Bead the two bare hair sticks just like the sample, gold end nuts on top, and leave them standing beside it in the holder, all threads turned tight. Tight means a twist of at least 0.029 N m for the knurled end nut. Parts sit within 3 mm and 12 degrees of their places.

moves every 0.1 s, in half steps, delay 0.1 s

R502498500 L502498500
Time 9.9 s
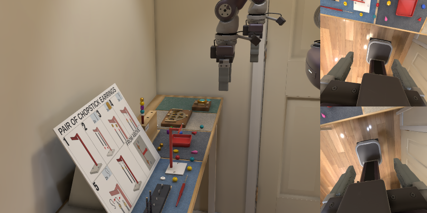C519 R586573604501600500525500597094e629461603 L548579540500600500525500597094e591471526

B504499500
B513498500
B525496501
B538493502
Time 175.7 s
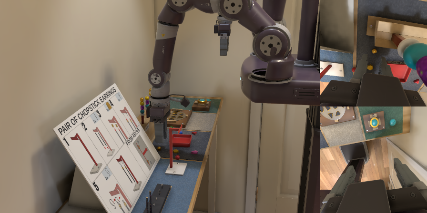C519 R569580672501600500524500597094e596470635 L496636565501600500528500596021e517512558

L502536498500500502500
L504526498
L502518500
L502512500
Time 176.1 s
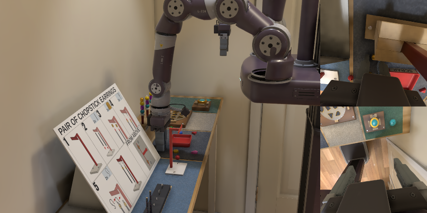C519 R569580672501600500524500597094e596470635 L496643565500600500528500596021e514520559

L500506498
L500502498
hold
hold
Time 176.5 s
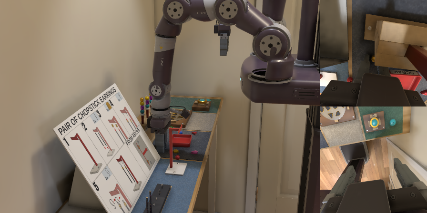C519 R569580672501600500524500597094e596470635 L496645565500600500528500596021e514521559

L500498500
L500496500500500500478
hold
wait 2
L502494500
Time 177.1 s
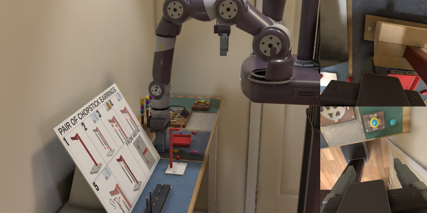C519 R569580672501600500524500597094e596470635 L496645565500600500528500596012e514521559

L502470500
L502444502
L504424510
L507414518
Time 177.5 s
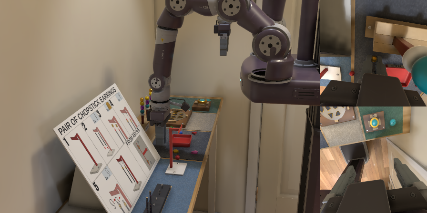C519 R569580672501600500524500597094e596470635 L496637566500600500528500596012e516515559

L511410526
L511410532
L511410536
L509412536
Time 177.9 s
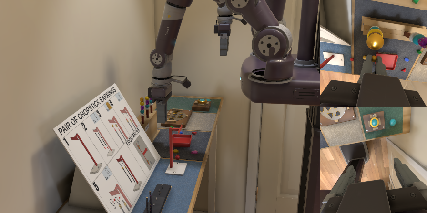C519 R569580672501600500524500597094e596470635 L498617572499600500528501596012e525500559

L499414538
L487418542
L468432547
L452446548
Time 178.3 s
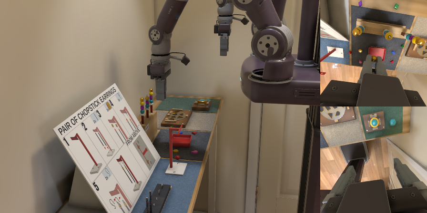C519 R569580672501600500524500597094e596470635 L496599581499600500528501596012e534489560

L447468538
L453486528
L472498513502500502500
hold
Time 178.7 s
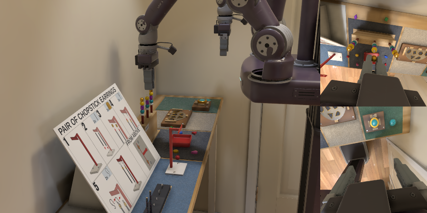C519 R569580672501600500524500597094e596470635 L486593589500600499528500596012e532491562

hold
hold
L502512498
L504528496500500498500
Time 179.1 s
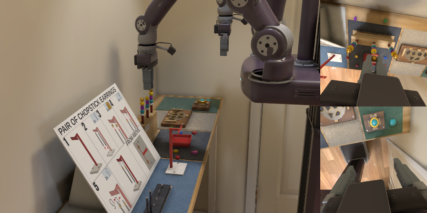C519 R569580672501600500524500597094e596470635 L486593589500600500528500596012e531492563

L504528496
L502518496
L502512498
L504508498
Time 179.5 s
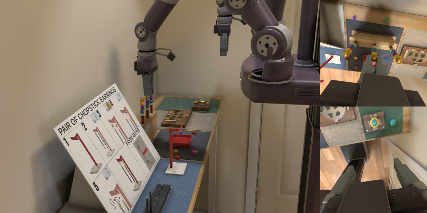C519 R569580672501600500524500597094e596470635 L486599588501600500528500596012e529495564

hold
L502500498
hold
hold
L502500498500500500510
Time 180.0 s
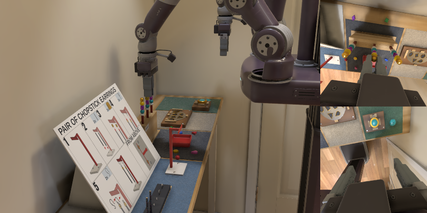C519 R569580672501600500524500597094e596470635 L486600588500600500528500596012e529495564

L502500498500500500508
L502500498
hold
hold
L494496502
